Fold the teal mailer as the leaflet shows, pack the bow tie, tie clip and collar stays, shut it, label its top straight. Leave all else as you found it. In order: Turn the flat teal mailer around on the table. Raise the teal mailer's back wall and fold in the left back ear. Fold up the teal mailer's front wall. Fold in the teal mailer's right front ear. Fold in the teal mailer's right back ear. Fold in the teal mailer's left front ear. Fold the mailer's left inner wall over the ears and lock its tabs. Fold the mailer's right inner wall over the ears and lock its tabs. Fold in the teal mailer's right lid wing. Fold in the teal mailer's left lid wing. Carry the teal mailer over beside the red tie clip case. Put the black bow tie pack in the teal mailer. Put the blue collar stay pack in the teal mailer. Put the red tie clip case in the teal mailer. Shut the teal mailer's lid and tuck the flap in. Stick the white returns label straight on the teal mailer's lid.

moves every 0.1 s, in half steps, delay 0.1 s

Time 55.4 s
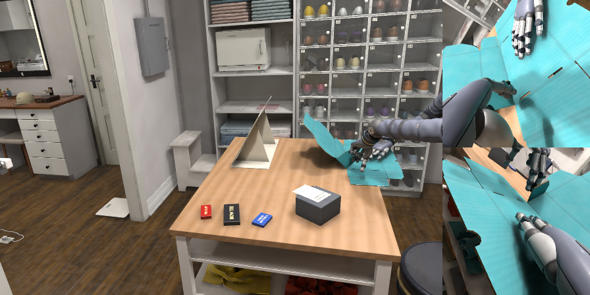C520 R685677629473594481414468461030t555604575i527643597m504654602r482645597l460622585e780645699 L645653585477597498484495401096t515512623i523395624m506393626r490460567l479461560e679586492

L480516446494504473500
R502526504 L483514461496502478500
R502520504 L488510475499500486500
R502512504m499486514r498490511 L493508487499500492500
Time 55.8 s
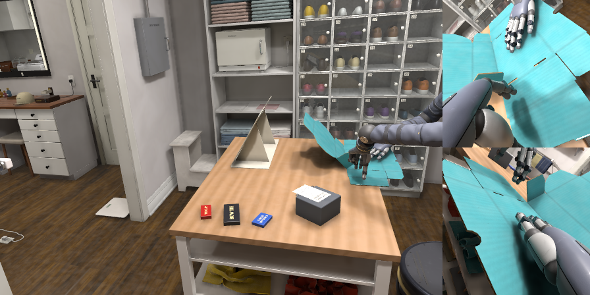C520 R685676629474595481414468461030t555604575i527643597m504653602r482644598l460622585e780645699 L642655573496600496481495402096t515512623i523395624m506393626r490460567l479461560e680587490

R502504504m499486513r498490511
R502498504r498491509 L498500502
R502492504r498490509
R506488502r498493506
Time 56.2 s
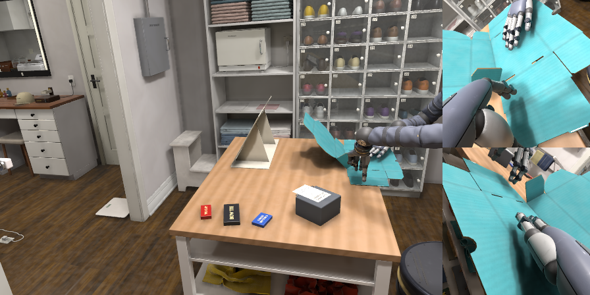C520 R685674630477596482413471461028t555604575i527643597m504649606r482641602l460622585e778644700 L642656571500600495481495402096t515512623i523395624m506393626r490460567l479461560e680588490

R512482501m499491508
R518476499m500495504r500497503
R522470496m500498501r501501499
R523472494m501506495r502506494
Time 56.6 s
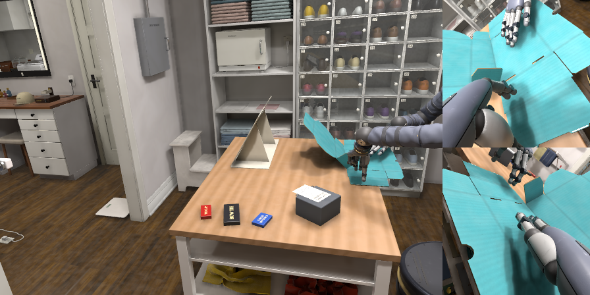C520 R688670630481597482411475461023t555604575i527643597m503641614r481635608l460622585e777643701 L642656572499600495481495402096t515512623i523395624m506393626r490460567l479461560e680588490

R516480495m501509492r501507493
R510490497m501511490r501507493
R504496498r500505494
hold
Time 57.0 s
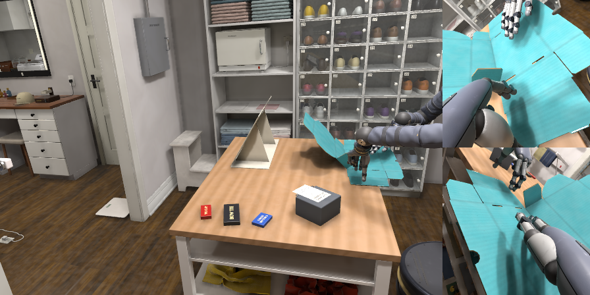C520 R691665629481597482411476461028t555604575i527643597m504649606r482642601l460622585e778642702 L642656572499600495481495402096t515512623i523395624m506393626r490460567l479461560e680588490

Rm500501498
R500500500r500501499
hold
hold
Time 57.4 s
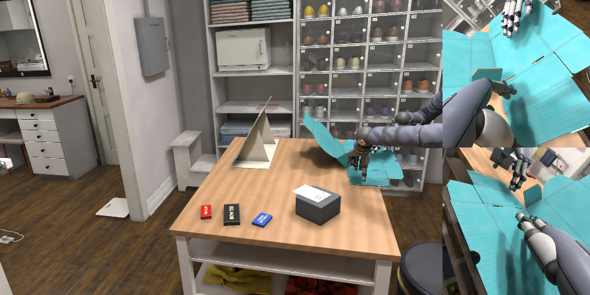C520 R691665629482597483411476461029t555604575i527643597m505653602r482644597l460622585e778642702 L642656572499600495481495402096t515512623i523395624m506393626r490460567l479461560e680588490

L504500498
hold
hold
hold
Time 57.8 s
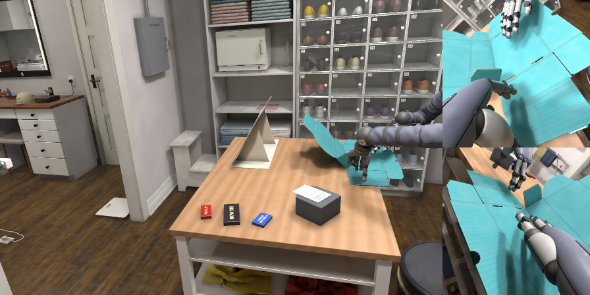C520 R691665629482597482411476461030t555604575i527643597m505653602r482645597l460622585e777642702 L642656572499600495481495402096t515512623i523395624m506393626r490460567l479461560e681588490

Re505510490
Re517532467
R500500498e526548446
Re529552434
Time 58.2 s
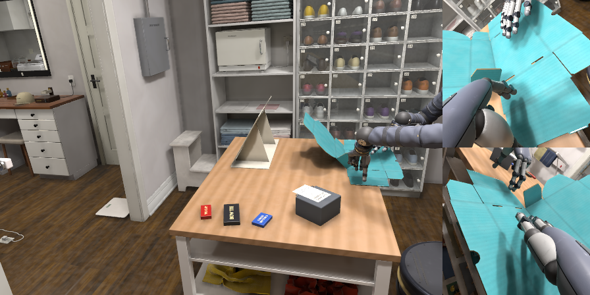C520 R691665629482597483411476461030t555604575i527643597m505653602r482645597l460622585e779645699 L642656572499600495481495402096t515512623i523395624m506393626r490460567l479461560e681588490

R500500500e528552426
Re524550420 L500500500
Re523544413
Re519540409
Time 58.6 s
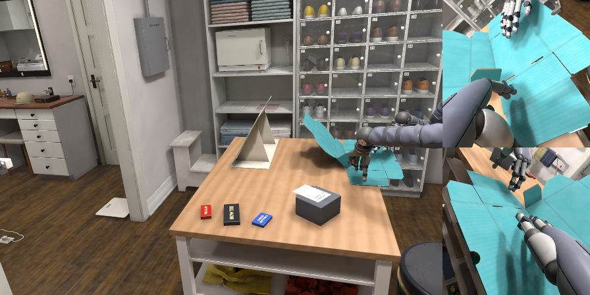C520 R691665628482597482411476461030t555604575i527643597m505653602r482645597l460622585e785656683 L642656571499600495481495402096t515512623i523395624m506393626r490460567l479461560e681588490

Re513536403
Re508530398
Re504522396
Re500516394
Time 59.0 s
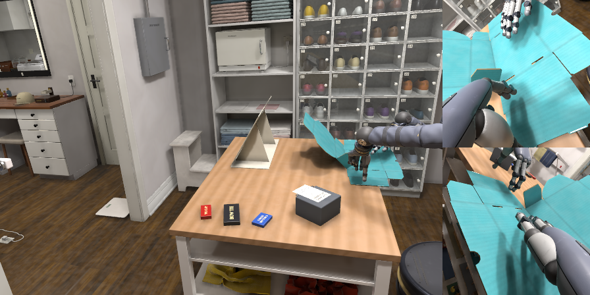C520 R691665628482597482411476461030t555604575i527643597m505653602r482645597l460622585e788664662 L642656571499600495481495402096t515512623i523395624m506393626r490460567l479461560e681588490

Re496508401
Re495502439
hold
R500500502
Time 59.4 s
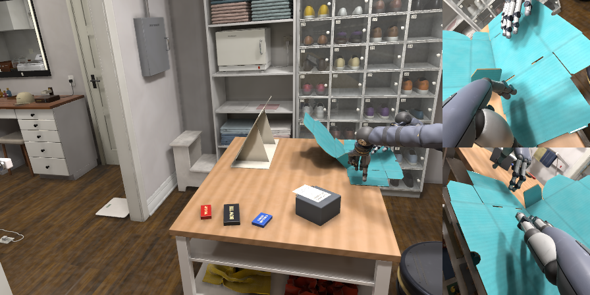C520 R691665628482597482411476461030t555604575i527643597m505653602r482645597l460622585e787666643 L642656571499600495481495402096t515512623i523395624m506393626r490460567l479461560e681588490

hold
hold
B497500500
B486500500
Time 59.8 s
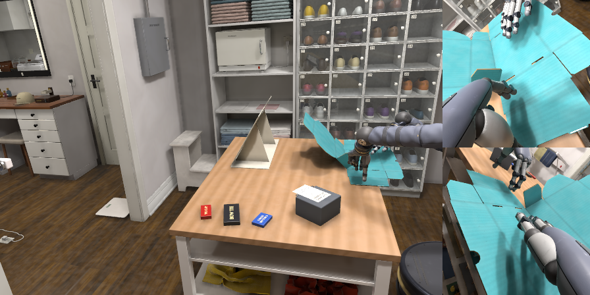C520 R691665629482597482411476461030t555604575i527643597m505653602r482645597l460622585e787666643 L642656571499600495481495402096t515512623i523395624m506393626r490460567l479461560e681588490

B471500500
B460500500
B460500501
B470500501
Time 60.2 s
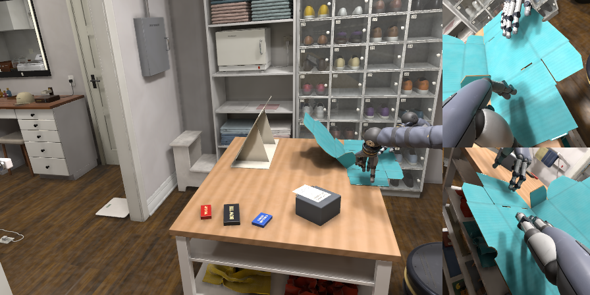C520 R701665625482597482411476461030t555604575i527643597m505653602r482645597l460622585e797666640 L652656568500600495480495402096t515512623i523395624m506393626r490460567l479461560e691588487

B486500501
hold
hold
hold
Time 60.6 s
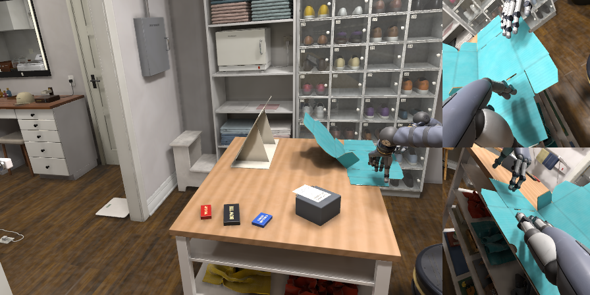C520 R709665622481597483411476461030t555604575i527643597m505653602r482645597l460622585e805666637 L660656565499600495481495402096t515512623i523395624m506393626r490460567l479461560e699588484

hold
hold
hold
hold
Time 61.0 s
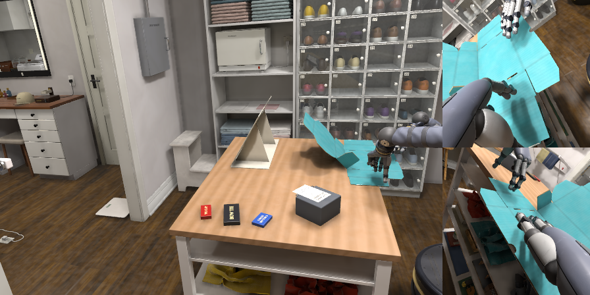C520 R709665622482597483411476461030t555604575i527643597m505653602r482645597l460622585e805666638 L660656565499600495481495402096t515512623i523395624m506393626r490460567l479461560e698588484

R508508501502498506500e523498514 Lt500492502i500513502m501509500
R518516501505494514500e550494530 L502498502t500488501i500517501m501512499
R534530503510488525500e588484557 L505498510
R544540505514484533500e614468583 L508498521502500502500t500489500i500511500m500511500
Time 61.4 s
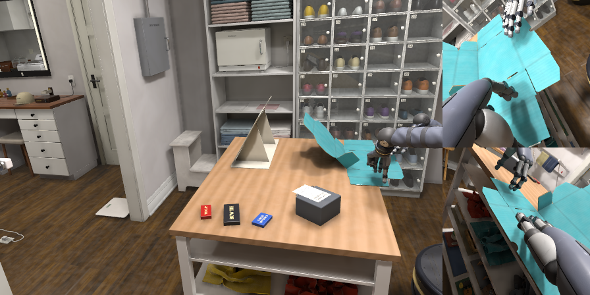C520 R710667623477596484413473459030t555604575i527643597m505653602r482645597l460622585e810666641 L660656565500600495481495402088t515506625i523406626m506401626r490460567l479461560e698588484

R550548506513482537500e622454582 L515498539502500504500t500489500i500511500m500513500
R552550504513482539500 L520496558502500504500t500487500i500506500m500512500
R544554503511484535500 L524494574504500504500t500489500i500505500m500511500
R532560504510488527500 L528494584506500506500t500496500i500502500m500505500
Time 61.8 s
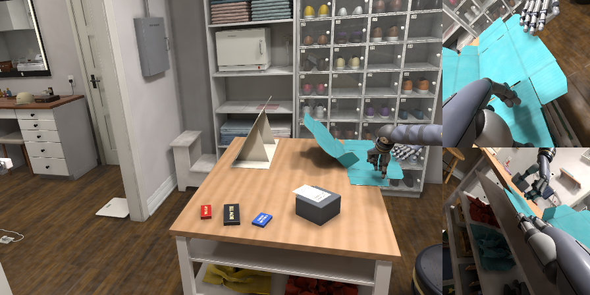C520 R720676624454588489429457445030t555604575i527643597m505653602r482645597l460622585e834657657 L662655574497600496481496402060t515492625i523419625m507415625r490460567l479461560e696588487

R518566505507494517500 L529496587506498506500t500497500m500504500e474492546
R506568502501498508500e502492526 L529496587506498506500i500502500m500501500r500500499l500500499e474488550
R490550505500498504500e473496534 L524496582504500506500t500492499i500505500m500504499r500500498l500500498e476494554
R475528508e463500533 L514500575504500504500t500499500i500501500m500501500r500500499l500500499e478498556
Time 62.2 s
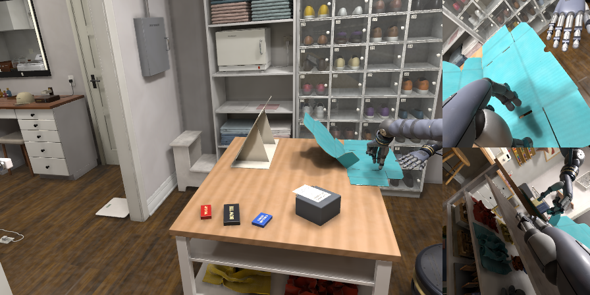C520 R724690625443582490439450438030t555604575i527643597m505653602r482645597l460622585e840650668 L668654592493600500482498402050t515486624i523421625m507421625r490460566l479461560e691586497

R463508511e463512515 L495506564504500502500l500500501
R457496511e464518501 L478510552502500502500m500498501r500500501l500500501
R463490509e470514500 L467512544
R475492506e480508498 L465514537
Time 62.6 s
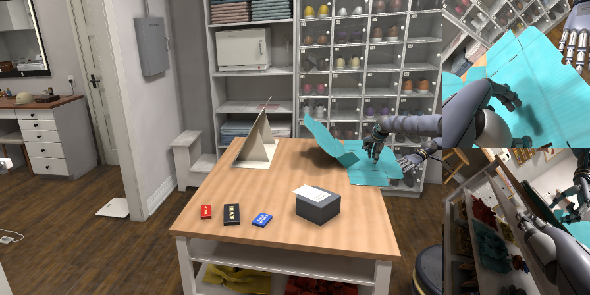C520 R717693627443581490440450438030t555604575i527643597m505653602r482645597l460622585e832652673 L668655607490600501482500402047t515484624i523422625m507422625r490460566l478461560e686587509

R488496503e490504499 L470518530
R496498502e496502500 L478520520
L487520509
L494522500
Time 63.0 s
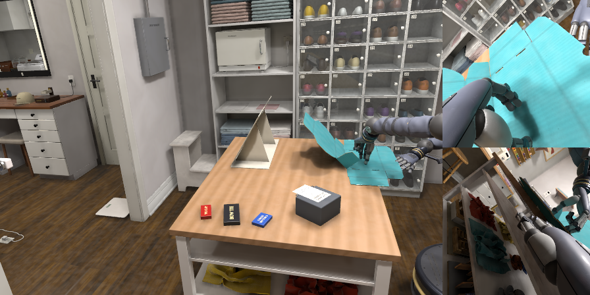C520 R714692628443581490440450438030t555604575i527643597m505653602r482645597l460622585e829653673 L662659614491600501482500402048t515485624i523422625m507421626r490460566l478461560e685591517

L498524496
L500524496
L498532494i500499501
L499536492i501498501
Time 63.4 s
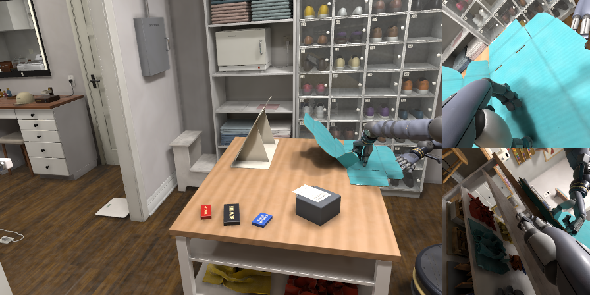C520 R714692628443581490440450438030t555604575i527643597m505653602r482645597l460622585e829653673 L661661614490599503482501402048t515485624i523423625m507421626r490460566l478461560e685593518

L499538492t500499500
hold
Li501497501
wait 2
Li501496501
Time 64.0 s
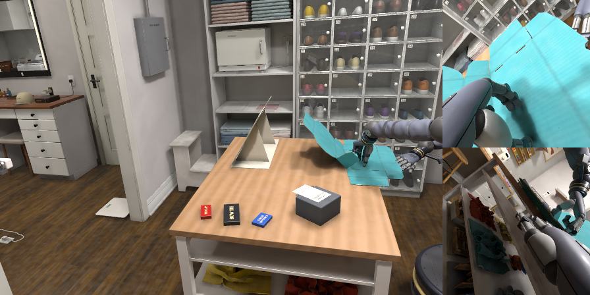C520 R714692628442581490440450438030t555604575i527643597m505653602r482645597l460622585e829653673 L661662614490599503482502402048t515485624i524423625m507421626r490460566l478461560e685594518

R494504502 Lt500499501
R492504501
Lt500499501i501496501
Li500496501
Li500495501
hold
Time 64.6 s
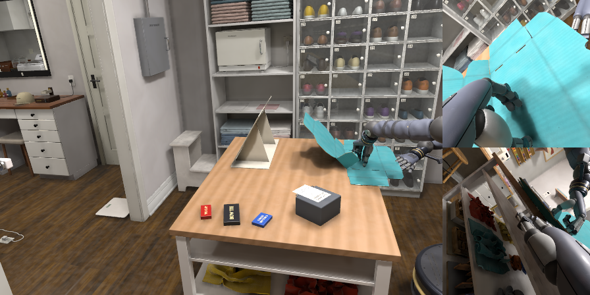C520 R714692628442581490440450438030t555604575i527643597m505653602r482645597l460622585e828653673 L661661614490599503482501402048t515484625i523423625m507421626r490460566l478461560e685593518

R496500502
R496490502
R498476502498500500500
R496462500496500502500
R492452499496500504500 Li501494500
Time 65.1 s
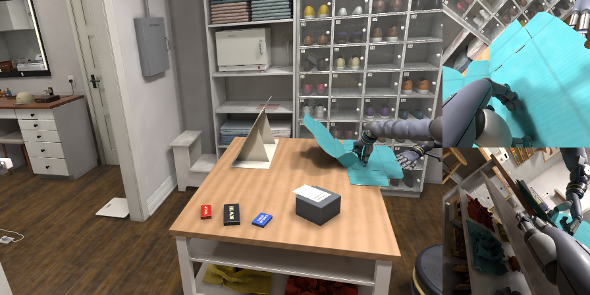C520 R714688627442581489440449438030t555604575i527643597m505653602r482645597l460622586e829653672 L661661614490599503482501402048t515484625i523423625m507421626r490460566l478461560e685593518

R482448503494500506500l500501499
R471448506494500506500
R459450509496502506500
R453456514500502502500l498504496
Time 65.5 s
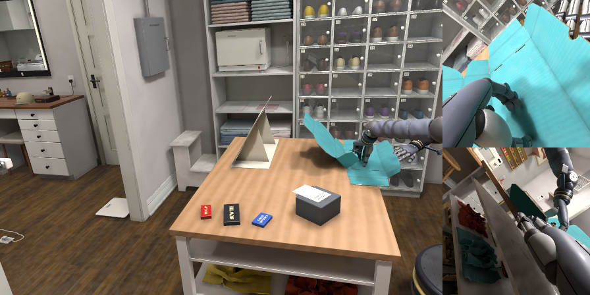C520 R710678628440579486441445440030t555604575i527643597m505653602r484643600l463619590e828654672 L661661614490599502482500402048t515484625i524422625m507421626r490460566l478461560e685593518

R448464520508500495500l496504495
R446476526515500487500r498503497l495504495 Lt500501500
R444490530515500483500r498502498l495504495
R448502528515502483500l495504495
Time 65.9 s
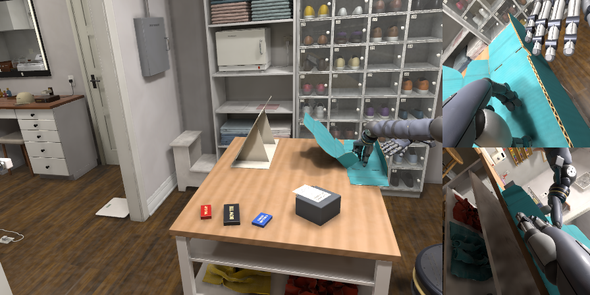C520 R701671632444582492439453436030t555604575i527643597m505653602r483645597l462622586e818657671 L661661614489599502482500402048t515484624i524422625m507421626r490460566l478461560e685593518

R458508521511502485500r497501498
R471510514507502488500r495501498 Li501494502
R481510509r494501499l501500501
Rm500499501l502499501 Lt500501500
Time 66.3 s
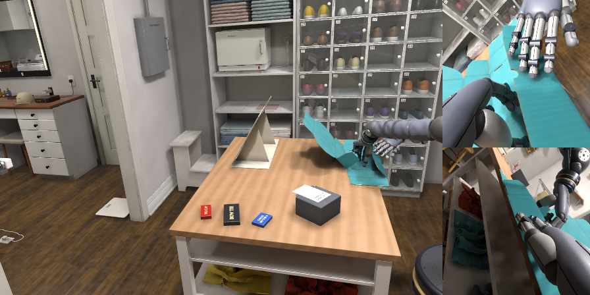C520 R695671636450587498436462433030t555604575i527643597m505653602r486646596l458625582e806659672 L661661614489599503482501402048t515485624i524422625m507421626r490460566l478461560e685593518

Rr493499500l502499501
Rm499500501r493499501l501498502
R496508502498502498500r493499500e505504490
R504506498496502500500e515504489 Li502493500
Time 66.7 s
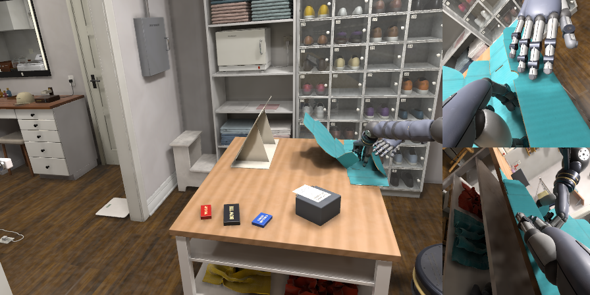C520 R695671635450587498436462433030t555604575i527643597m505653602r483646596l460624584e806659673 L661661614490599504482502402048t515484624i524423626m507421626r490460566l478461560e685594517

R521504494492502503500m499500500r495499500e535500491
R539506485487502509500r496499500
R556508482483502513500r497500499 Lt500502501i501493501
R563510491481500513500r499499500
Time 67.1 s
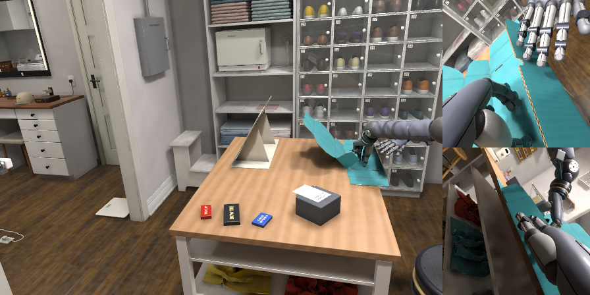C520 R701670632444582493439453436030t555604575i527643597m504653603r479644598l460623585e814658671 L661662614490599503482502402048t515484624i524422625m507421626r490460566l478461560e685594518

R554500506487498509500r499502497 Li501493501
R530470528500496500500r502503496
R511444545509494491500r503503496e497476542 Lt500502501
R502430552513494487500r503502497e476478550
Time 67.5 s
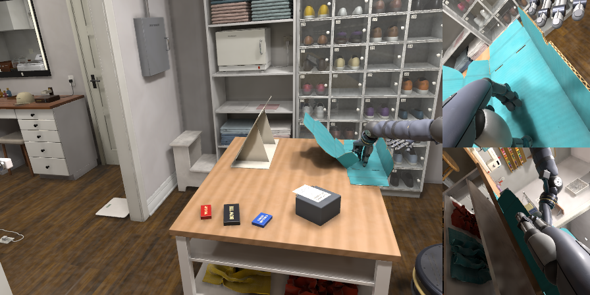C520 R711665635440579487443447437030t555604575i527643597m504653602r480643600l460623585e827651678 L661661614490599503482501402048t515484624i524422625m507421626r490460566l478461560e685594518

R500428554513494485500e465470564
R498426554513494485500e458458571 Lt500503500
R498428556515494485500r500503496e458450571
R500434558515494485500
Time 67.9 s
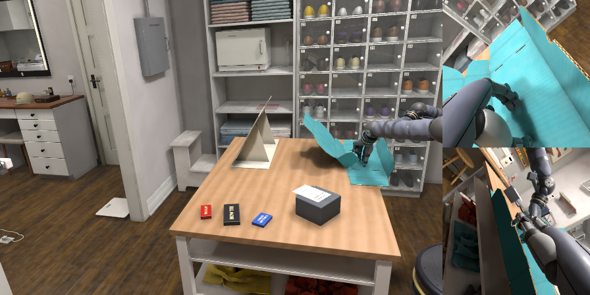C520 R713649647449586493441460430030t555604575i527643597m504653602r482642601l460623585e821644691 L661661614490599503482501402048t515484625i524422625m507421626r490460566l478461560e685593518

R499450564515492485500
R498476572519488485500
R500500580521484486500 Li500492501
R501516586521482486500 Lt499503501
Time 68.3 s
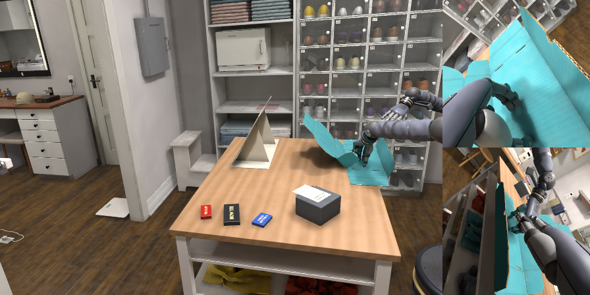C520 R714640661459591502444476421030t555604575i527643597m504653602r483642601l460623585e815631705 L661661614490599503482502402048t515485624i524422625m507421626r490460566l478461560e685594518

R501522586521482486500e498462524
R502524578521484486500e493474515
R499520564517488487500e493476514 Li501491500
R497516544513492491500
